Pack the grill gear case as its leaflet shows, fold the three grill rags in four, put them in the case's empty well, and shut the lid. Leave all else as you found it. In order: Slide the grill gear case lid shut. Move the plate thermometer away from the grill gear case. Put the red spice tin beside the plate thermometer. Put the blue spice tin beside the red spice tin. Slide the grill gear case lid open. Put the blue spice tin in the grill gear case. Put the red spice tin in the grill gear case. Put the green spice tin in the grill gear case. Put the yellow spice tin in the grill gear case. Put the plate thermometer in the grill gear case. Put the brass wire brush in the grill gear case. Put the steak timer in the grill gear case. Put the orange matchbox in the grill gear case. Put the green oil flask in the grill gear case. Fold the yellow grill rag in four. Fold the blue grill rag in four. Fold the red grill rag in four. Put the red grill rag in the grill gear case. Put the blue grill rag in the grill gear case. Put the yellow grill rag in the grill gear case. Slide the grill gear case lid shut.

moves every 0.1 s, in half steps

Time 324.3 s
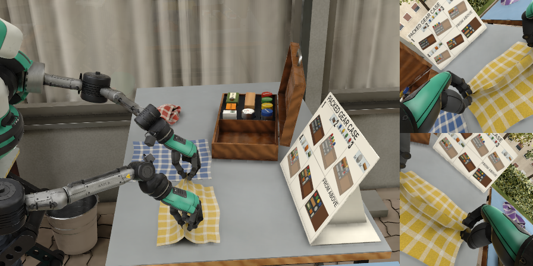C527 R484710520502600500600498509000t516538622i524551624m506551624r490543556l478542551e388655471 L483704576503600500400503505000t516459623i524443625m506444624r490457556l478459551e405658646

R498440499 L499444502499500497500
R497442501501496498500i498493498 L499444502
R498442499m500493497 L497446501e504472506
R500442500501498498500 L499446502
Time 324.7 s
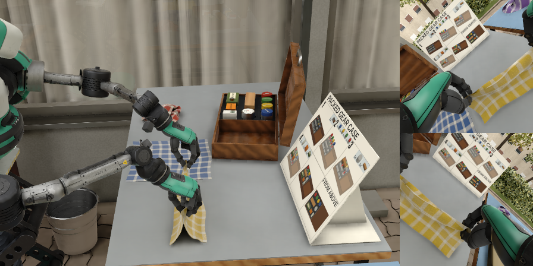C527 R484698520504600501599496511000t516538623i523551625m506551624r490543556l478542551e387652469 L483692577504600499400504505000t516459623i524443625m506444624r490457556l478459551e406654647

R500442500501496498500t501513496i499493497 L499446502501502498500
R497446501m499493497 L499450502
R498454499501498498500i498493497 L497458501
R500466500t500514495i498492497m499492496 L498470499
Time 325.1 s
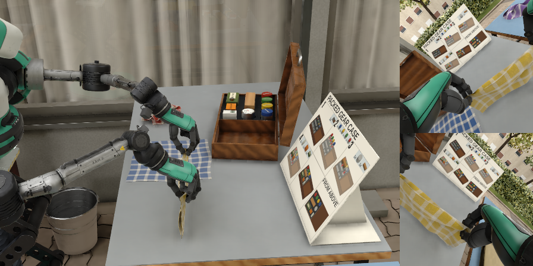C527 R484687520505600501599495513000t516538623i523551625m506551625r490543556l478542551e387649469 L483682577505600500400505506000t516459623i524443625m506444624r490457556l478459551e406649648

R500482500 L500484500
R500494500e501490498
hold
L500500500
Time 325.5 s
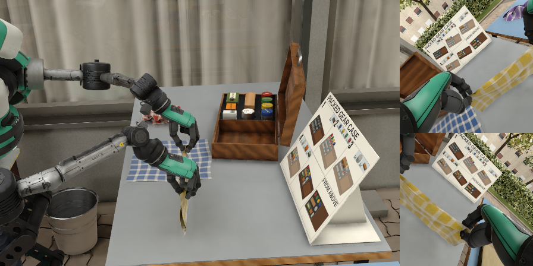C527 R484685520505600501599494513000t516538623i524551625m506550625r490543556l478542551e387648469 L483681577505600500400505506000t516459623i524443625m506444624r490457556l478459551e407649648

hold
hold
hold
hold
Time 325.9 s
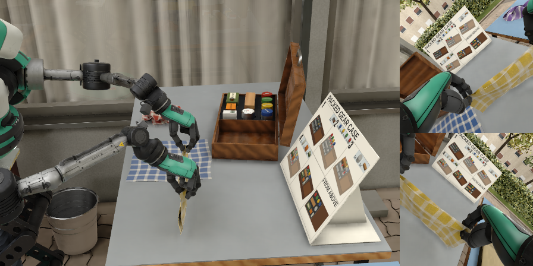C527 R484685520505600501599494513000t516538623i524551625m506550625r490543556l478542551e387648469 L483680577505600500400505506000t516459623i524443625m506444624r490457556l478459551e407648648

hold
hold
hold
hold
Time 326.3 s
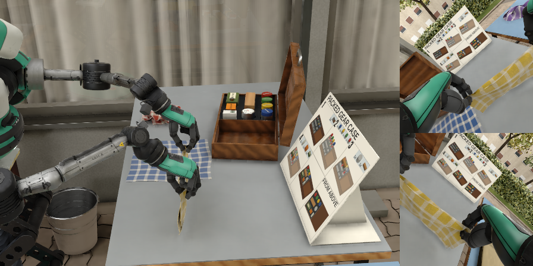C527 R484685520505600501599495513000t516538623i524551625m506550625r490543556l478542551e387648469 L483680577505600500400505506000t516459623i524443625m506444624r490457556l478459551e407649648

hold
R491510501500496496500 L489510500500500496500
R481522499501494492500 L479522499499502491500
R474532497500494489500 L470532500500502487500
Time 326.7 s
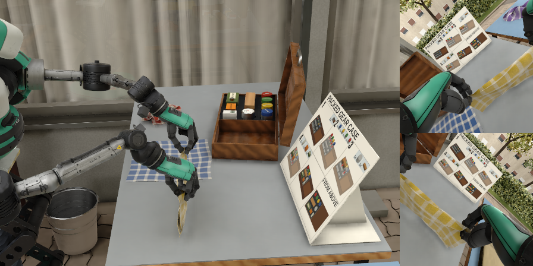C527 R482687520508600501598492515000t516538623i524551625m506550625r490543556l478542551e385648467 L481683577508600499400508506000t516459623i524443625m506444624r490457556l478459551e406650650

R472534496502494488500 L468532499499502487500e489518530
R471534498503494486500 L467534498499502487500
R469534497503494486500 L467534498499502487500
R467534498503494486500 L466538500499502487500
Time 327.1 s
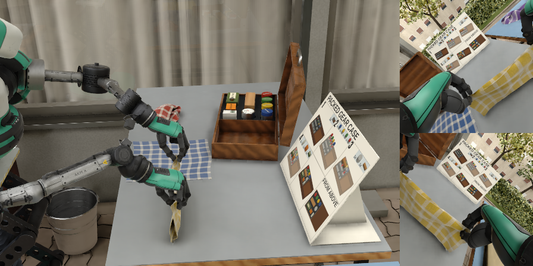C527 R477694519517598503597482519000t516538623i524551625m506550625r490543556l478542551e377650462 L475689577517598499402518508000t516459623i524443625m506444624r490457556l478459551e404655656

R467532498504496484500 L467536498499502485500
R467530498504496484500 L467534498499502485500
R467528498505496487500 L467530498499502485500
R469528497505498487500 L466532500499502485500
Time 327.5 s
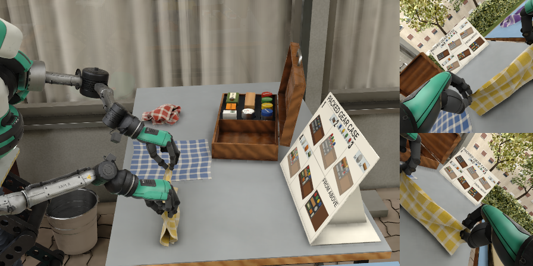C527 R470700519528596506594472521000t516538623i524551625m506550625r490543556l478542551e369650458 L468696576528596497404528509000t516459623i524443625m506444624r490457556l478459551e401660660

R469528497504498484500 L468532501499502485500
R467530498504498484500 L468532499497502484500e487520517
R467528498504498484500 L467532498497502484500
R467530496505498487500 L467532498499504485500
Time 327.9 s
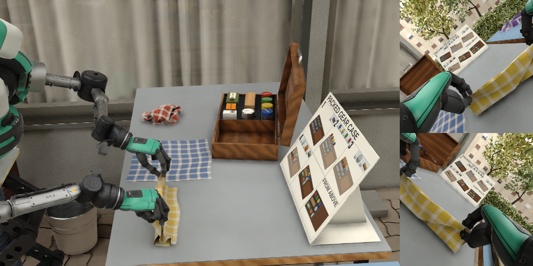C527 R464706519538592509590461522000t516538623i524551625m506550625r490543556l478542551e362650455 L462703576539592495408539510000t516459623i524443625m506444625r490457556l478459551e398665664

R469528497505496487500 L467532498499504485500
R467530498504496484500 L468534501499502485500
R467530498504498484500 L466534500497502484500
R469530497504498484500 L467532498497502484500
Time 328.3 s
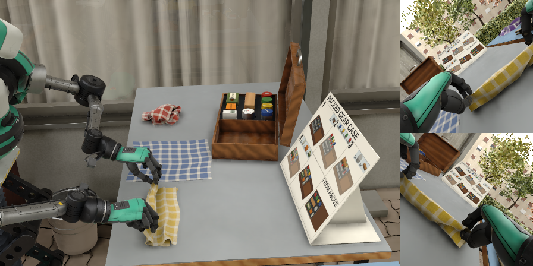C527 R458712518547587512584451522000t516538623i524551625m506550625r490543556l478542551e357650454 L456709576549587494414549511000t516459623i524443625m506444625r490457556l478459551e394670666

R471528498503498486500 L468532499497502484500
R474524497502498488500 L473528499499502487500e489516502
R479518499503498491500 L479520499500502489500
R490510498 L489510500
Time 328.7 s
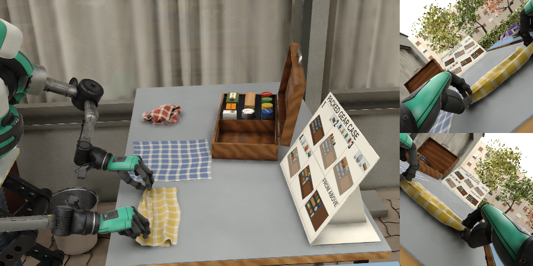C527 R453717518554583515579444522000t516537623i524551625m506550625r490543556l478542551e354650454 L450715575557582492419557512000t516459623i524443625m506444625r490457556l478459551e392674666

L496506500
hold
hold
R499496502 L500496500
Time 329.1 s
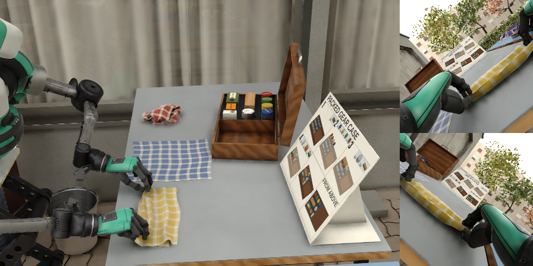C527 R452717518555582515579443522000t516537623i524551625m506550625r490543556l478542551e354650454 L450715575557582492419558512000t516459623i524443625m506444625r490457556l478459551e391675666

R497494501t500510497i499497499m500497498r500499501l500500501 L500494500t500495498i499504498m500502498r500501501l500500501
R500492500t499499500i500507500m501507500r500500504l501498503 L500492500t500505501i499497500m500496500r500504504l500500503
R501494498t499491501i500514500m501515500r500498505l501498507 L500494500t499513502i500492500m500490501r500502508l500501505
R500496500t499489501i500515500m500516501r500498508l500499504 L500496500t499514502i500490501m500490501r500501505
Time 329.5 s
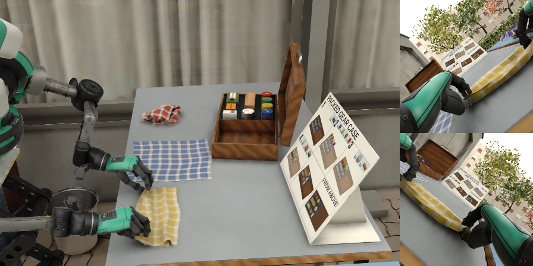C527 R452716518555582515579443522011t516534624i524559625m507560625r490542560l479540556e354649453 L450714575557582492419558512013t515466624i524439625m506438625r490460562l478459555e391674666

Rt499490501m500511501l500499503 Lr500500503
Ri500504500m500504500r500499505l500500502 Li500497500r500500502l500500502
Rt500499500r500500502
Lr500500502
Rl501500501 Lr500500502l501500501
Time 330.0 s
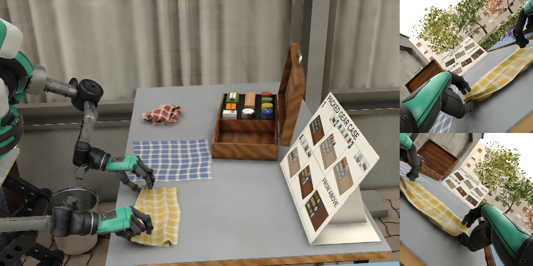C527 R452716518555582515579443522024t515527624i524566625m507567625r490540566l478539558e354649453 L450714575557582492419558512025t515473624i524434625m506433625r490460565l478459558e391674666

hold
hold
R487498500t500498500i500502500m500502500l500500501 L487498500t500502500i500498500m500499500l500501501
R477496498t500497500i500503500m500503500 L475496499t500503500i500497500m500497500
R469494497t500496500i500504500m500503500 L467494498t500504500i500496500m500496500
